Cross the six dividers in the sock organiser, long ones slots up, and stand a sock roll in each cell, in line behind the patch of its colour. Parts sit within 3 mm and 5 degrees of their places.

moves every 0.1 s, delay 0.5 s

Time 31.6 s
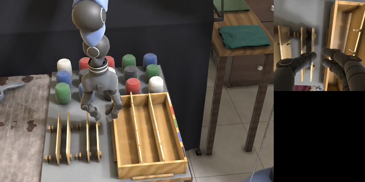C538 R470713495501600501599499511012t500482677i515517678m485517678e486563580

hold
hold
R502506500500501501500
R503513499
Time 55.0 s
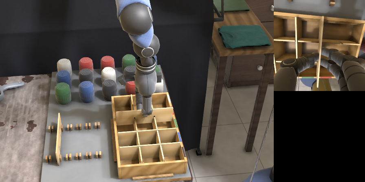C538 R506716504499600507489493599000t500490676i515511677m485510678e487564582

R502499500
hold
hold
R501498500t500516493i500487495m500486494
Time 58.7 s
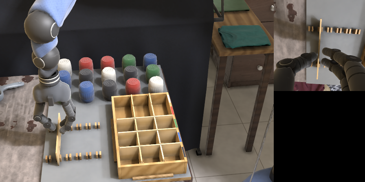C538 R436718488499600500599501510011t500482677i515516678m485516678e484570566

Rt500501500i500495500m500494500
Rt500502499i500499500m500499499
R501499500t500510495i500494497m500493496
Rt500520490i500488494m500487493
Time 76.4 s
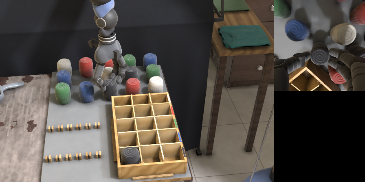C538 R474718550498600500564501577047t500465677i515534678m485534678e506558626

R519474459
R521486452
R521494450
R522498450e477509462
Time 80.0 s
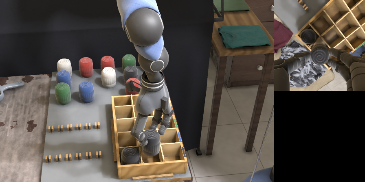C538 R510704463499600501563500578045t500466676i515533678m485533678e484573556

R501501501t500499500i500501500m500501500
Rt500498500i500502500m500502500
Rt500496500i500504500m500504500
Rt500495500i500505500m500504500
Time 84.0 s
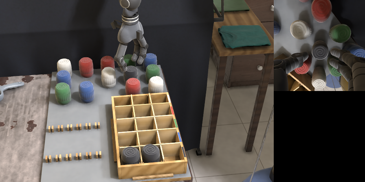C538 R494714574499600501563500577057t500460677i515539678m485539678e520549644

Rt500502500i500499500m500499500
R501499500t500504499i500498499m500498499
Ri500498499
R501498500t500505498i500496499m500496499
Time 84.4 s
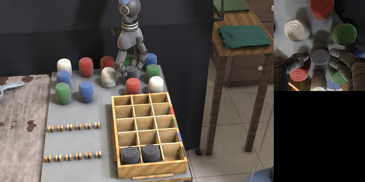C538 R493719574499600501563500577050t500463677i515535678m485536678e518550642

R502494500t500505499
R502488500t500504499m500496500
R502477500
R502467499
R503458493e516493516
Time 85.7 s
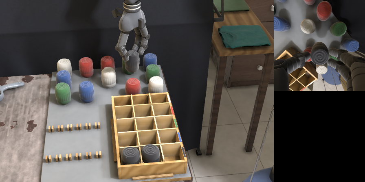C538 R497695564498600500564501577046t500465676i515533678m485533678e523547648

R518499450
R517499450
R517500450
R517500449e477515450
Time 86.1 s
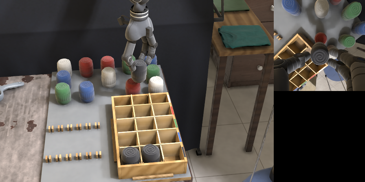C538 R503695541499600500564500577046t500465676i515533678m485533678e510554632

R517500450500499501500e478511448
R517499450e481511448
R518499450
R518500450
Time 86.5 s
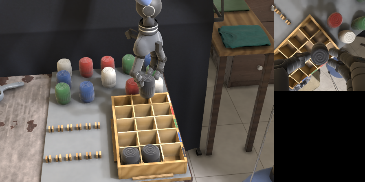C538 R510695519499600500564500577046t500465676i515533678m485533678e497562612

R517500450
R516499452
R515499456
R513499466e497504463
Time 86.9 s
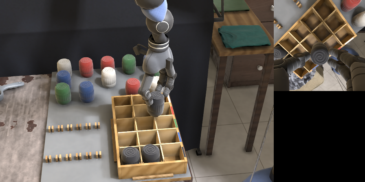C538 R517696496498600500563501578045t500465676i515533678m485533678e488567587

R509499477
R505498489
hold
hold
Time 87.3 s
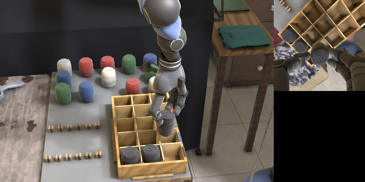C538 R524696474498600501563501578045t500465676i515533678m485533678e484572563

hold
R503506498
R504513496
R503521498
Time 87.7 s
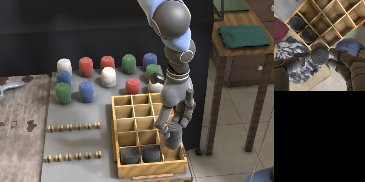C538 R527696465498600501563501578045t500465676i515533678m485533678e484573556

R502526500
R502528501
R501526500
R501519501
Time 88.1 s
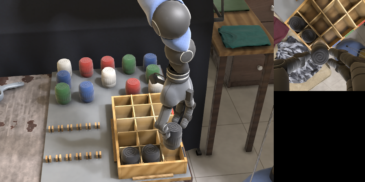C538 R527699465498600500563501578045t500465676i515533678m485533678e484575554

R502511500t500503500i500498500
R502505500t500501500i500499500m500499500
Rt500499500i500501500m500501500
R501499500t500498500i500502500m500502500
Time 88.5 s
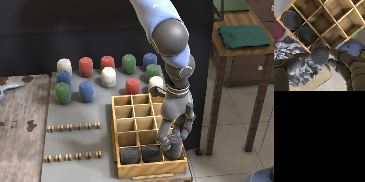C538 R527711465498600501563500578045t500465676i515533678m485533678e485581552

Rt500496500i500504500m500504500
R501498500500500499500t500496500i500505500m500505500
hold
Rt500498500
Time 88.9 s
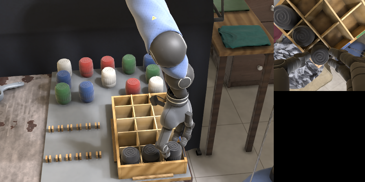C538 R527716465498600501563501578046t500465677i515533678m485533678e486583552

R502497500
R501488501e498491503
R498479504
R487478514
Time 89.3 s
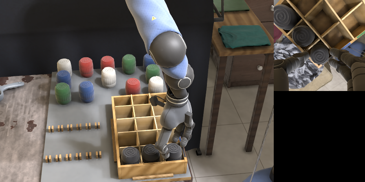C538 R527716465499600500563500578054t500461676i515537678m485538678e486583552

R476482526
R468490534
R465497537
R465500538
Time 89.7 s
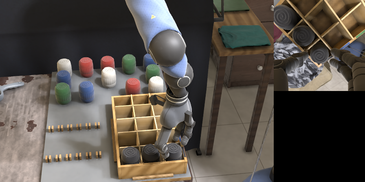C538 R527713465499600500563500578056t500460676i515539678m485539678e485580554

R465501537e507489541
R465501536e507486540
R465500536500501501500
R465500537
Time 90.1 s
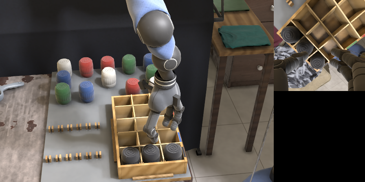C538 R515707477499600500563500578056t500460676i515539678m485539678e486574572

R465500538
R465500538
R464500537
R464500536
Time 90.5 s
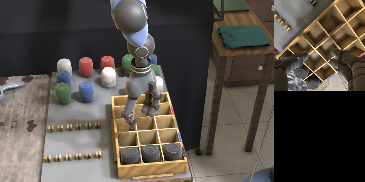C538 R499708493499600500563500578056t500460676i515539678m485539678e489569589

R465501537
R465501537
R465500537
R465499537
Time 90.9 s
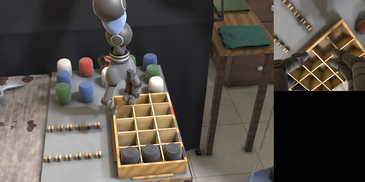C538 R483709510499600501563500577056t500460676i515539678m485539678e494565604

R464500537
R464501537
R465500537
R465500537
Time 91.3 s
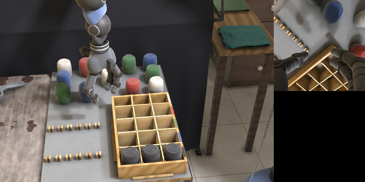C538 R466710527499600501563500577056t500460676i515539678m485539678e498562613

R465500537
R466500535
R469499532
R476499526
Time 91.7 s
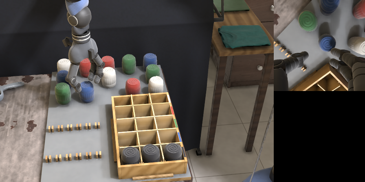C538 R450711544499600500563500577056t500460676i515539678m485539678e501560618

R485499518
R494498508
R499498502
hold
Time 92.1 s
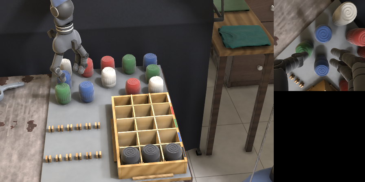C538 R434711560499600500563500577056t500460676i515539678m485539678e502560619

R502498500
hold
hold
R502507501
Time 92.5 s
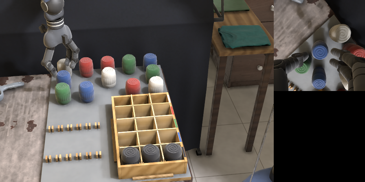C538 R428712566499600500563500577056t500460676i515539678m485539678e502560619

R502514501
R502514500
R502510500t500504500i500496500m500496500
R501505500t500505500i500495500m500495500
Ri500495500m500495500
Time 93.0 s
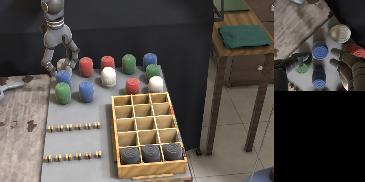C538 R428712566498600501563501577056t500460676i515539678m485539678e501561619

Rt500501500i500499500m500495500
Rm500499500
Rt500504499i500497499m500498499
Rt500505499
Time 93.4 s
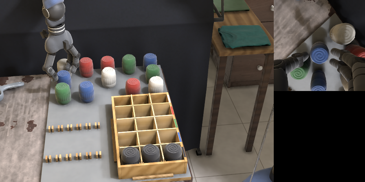C538 R428718566499600501563500577053t500462676i515537678m485537678e500563616

hold
R502494500m500498500
R502488500
R501478500i500497500m500497500
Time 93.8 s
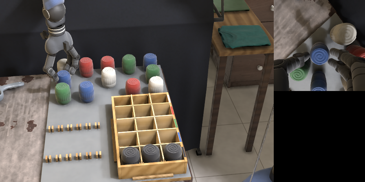C538 R428719566498600501563500577050t500463677i515536678m485534678e500563616

R502469499
R506459495
R510455489
R518462477
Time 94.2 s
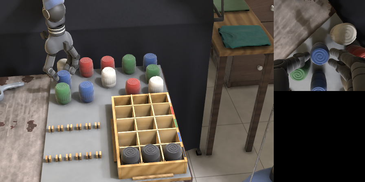C538 R428717566498600501563500577048t500464676i515535678m485534678e501562618

R526474467
R530487461
R532497459
R532500458
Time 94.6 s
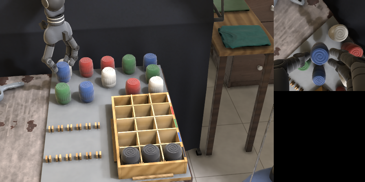C538 R429703565498600500564501577047t500464676i515535678m485534678e504557624

R532500458
R532499459
R532499458
R533500459t500504499i500497499e488507478
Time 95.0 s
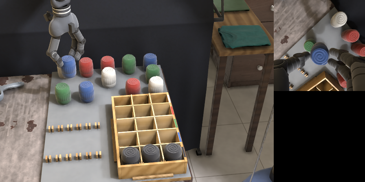C538 R440694550498600501564501577047t500464676i515534678m485534678e504557623

R533500459
R532498457m500497499
R533500458
R533500459
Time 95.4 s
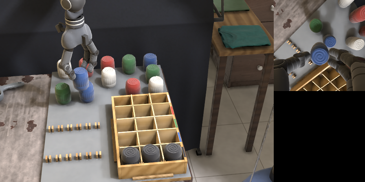C538 R454695531498600501564501577047t500465676i515534678m485534678e500560616

R532500459
R532499459
R532499459e490511467
R530499461e490508464
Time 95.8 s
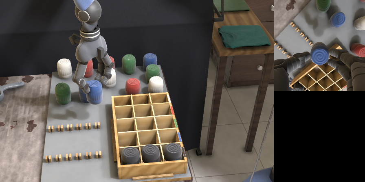C538 R467695513498600501564501577046t500465676i515534678m485533678e495564605

R528499464500499500500
R522499472
R516499482
R509499491
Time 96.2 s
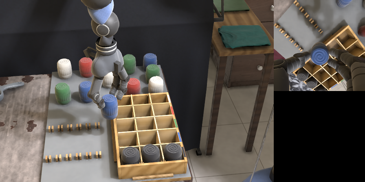C538 R481696494498600501564501577046t500465676i515534678m485533678e490569591

hold
hold
hold
R501505499
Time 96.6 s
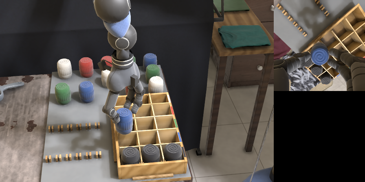C538 R491696480498600501563501578046t500465676i515534678m485533678e487572579

R501513498499500500500
R502521499
R502526501
R501528500
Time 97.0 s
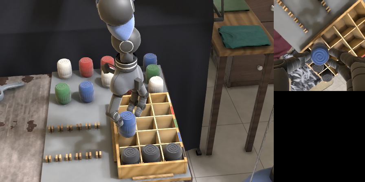C538 R492696478499600500563501578046t500465676i515534678m485533678e487572578

R501526500
R502518500
R502511501t500503500i500498500m500498500
R501504501t500501500i500499500m500499500
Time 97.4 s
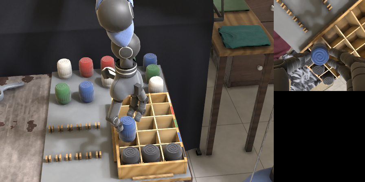C538 R493704478499600500563501578046t500465676i515534678m485533678e487576576

R501501500t500499500i500501500m500501500
Rt500498500i500502500m500502500
Rt500496500i500504500m500504500
R502498500m500504500
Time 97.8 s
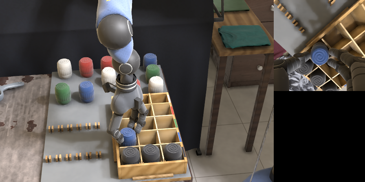C538 R492715478499600500563501578046t500465676i515534678m485533678e487580575

Rt500497500i500503500
R501496501m500502500
R501488501
R499480504t500499500m500501500
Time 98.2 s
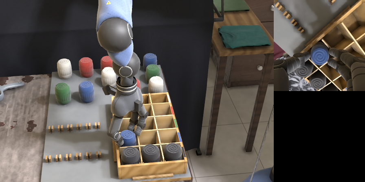C538 R492716478499600500563501578049t500464676i515535678m485534678e487580574

R491479517e501485516
R483484532
R479492540
R476498544
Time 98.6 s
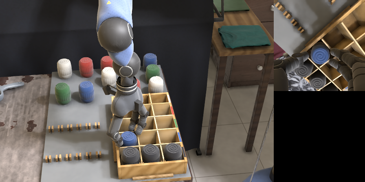C538 R492715478499600500563501578055t500460676i515538678m485538678e487579575

R475501544
R476502543
R476501543501501500500
R476500544
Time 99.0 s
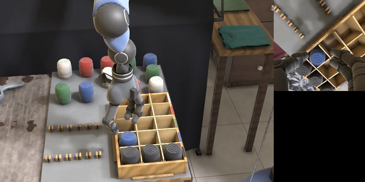C538 R487708488498600500563501578056t500460676i515538678m485538678e489573587

R476501544
R476501544
R476501543
R476501544
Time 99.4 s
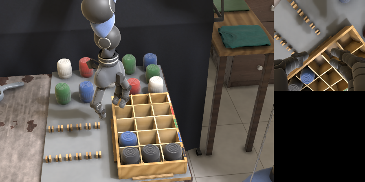C538 R475709507499600500563501578056t500460676i515538678m485538678e494568602

R477501542
R479501538
R484500529
R490499519
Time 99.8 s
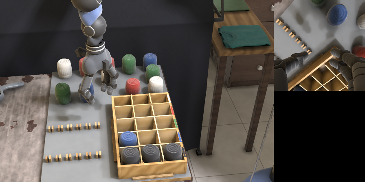C538 R464710527499600501564500577056t500460676i515538678m485538678e498564613

R496499510
hold
hold
hold
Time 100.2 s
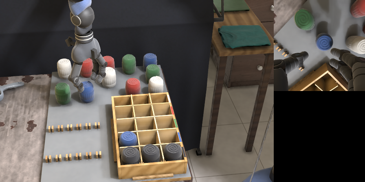C538 R454711545499600500563500577056t500460676i515538678m485538678e502560620

R501507500
R501515500
R501515500
R501510500t500504500i500496500m500496500
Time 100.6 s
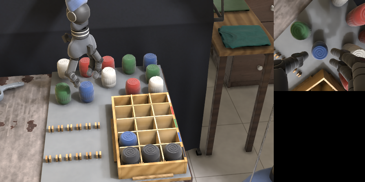C538 R452712548499600500564500577056t500460676i515538678m485538678e503560621

R502504500t500505500m500495500
R502500501i500496500
Rt500505500i500496500m500495500
Rt500499500i500496500m500501500
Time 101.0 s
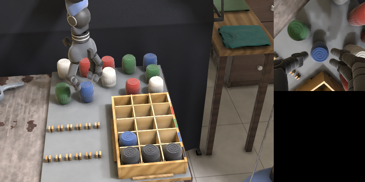C538 R452717548499600501564500577056t500460676i515538678m485538678e501562619

Rt500501500i500499500m500499500
Rt500504499i500498499m500497499
Rt500505499
R502494500t500505499
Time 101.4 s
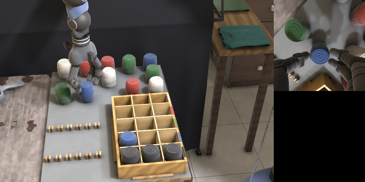C538 R452719548499600501564500577049t500463677i515535678m485535678e501563618

R502488500
R502478499
R503469498i500497500
R508461493
R515458484
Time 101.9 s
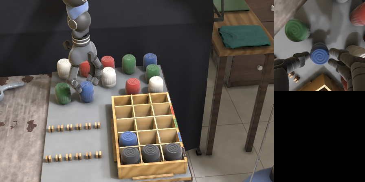C538 R452718548499600501564500577048t500464676i515534678m485534678e501562619

R523466474500500500500
R530477465
R533488461
R534495460
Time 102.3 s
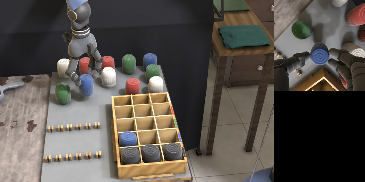C538 R453706547498600500564501577047t500464676i515534678m485534678e504558623

R535499461e487510478
R535499461e487508476
R536498459
R536499460
